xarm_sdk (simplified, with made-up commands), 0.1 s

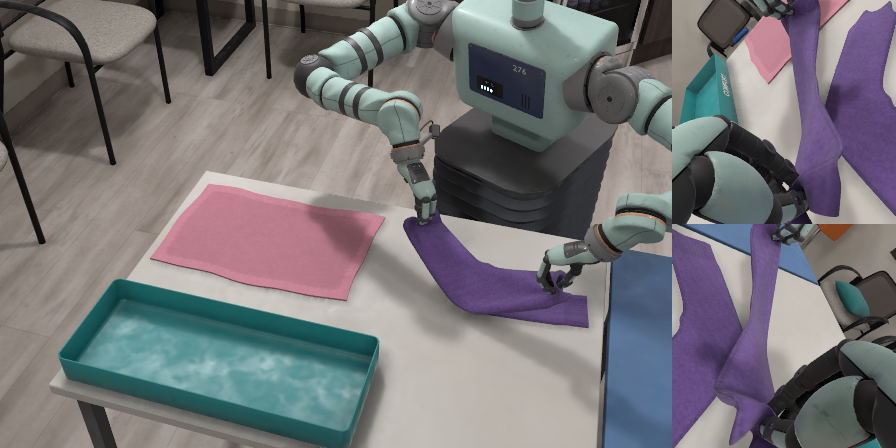R 480 59 125, 0 0 -100, 46 89 0, 0, tips 14 35 103, 16 48 105, 4 45 104. L 471 351 126, 1 2 -100, -51 86 1, 0, tips 14 -35 103, 18 -48 105, 3 -46 104. Base. Camera 1429 713 1072, -56 -52 -64, -68 74 0
right.set_servo_cartesian([480.2, 59.3, 125.1, -179.9, 0.3, 152.6])
right.set_gripper_position(0)
right.move_thumb(13.9, 34.6, 102.9)
right.move_index(16.4, 47.9, 104.6)
right.move_middle(3.9, 45.3, 104.1)
left.set_servo_cartesian([471.4, 350.6, 125.5, 179.6, 1.1, -149.1])
left.set_gripper_position(0)
left.move_thumb(14.5, -35.4, 103.2)
left.move_index(18.2, -48.5, 105.2)
left.move_middle(3.4, -46.4, 104.2)
base.move(0.0, 0.0, 0.0)

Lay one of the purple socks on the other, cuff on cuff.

right.set_servo_cartesian([460.3, 56.1, 101.7, -179.8, -0.2, 153.0])
right.move_thumb(15.2, 50.1, 96.0)
right.move_index(16.9, 36.3, 100.4)
right.move_middle(4.0, 41.2, 102.0)
left.set_servo_cartesian([448.8, 347.2, 101.8, 179.9, 0.1, -148.8])
left.move_thumb(15.5, -51.3, 96.2)
left.move_index(17.0, -35.6, 99.9)
left.move_middle(3.7, -41.9, 102.1)
base.move(0.0, -0.2, 0.0)
